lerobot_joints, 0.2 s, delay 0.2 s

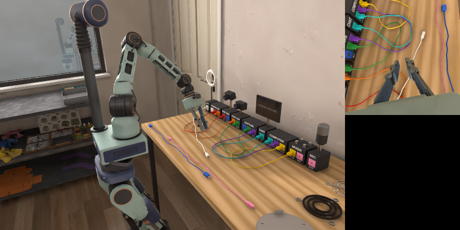R joints -63 40 -56 121 5 32 82, 465 -12 93, 16 -47 -87, -95 -31 0, 23. Torso joints 387. Base. Camera -215 -1141 685, 37 85 -36, 90 -42 -6
{"j1.pos": -63.0, "j2.pos": 40.2, "j3.pos": -56.5, "j4.pos": 120.9, "j5.pos": 5.3, "j6.pos": 31.8, "j7.pos": 82.0, "grip.pos": 17, "t1.pos": 386.6, "forward.pos": 0.0, "left.pos": 0.0, "turn_left.pos": 0.0}

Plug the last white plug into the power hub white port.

{"j1.pos": -53.8, "j2.pos": 41.4, "j3.pos": -57.9, "j4.pos": 124.8, "j5.pos": 9.0, "j6.pos": 31.1, "j7.pos": 83.4, "grip.pos": 17, "t1.pos": 386.6, "forward.pos": 0.0, "left.pos": 0.0, "turn_left.pos": 0.0}
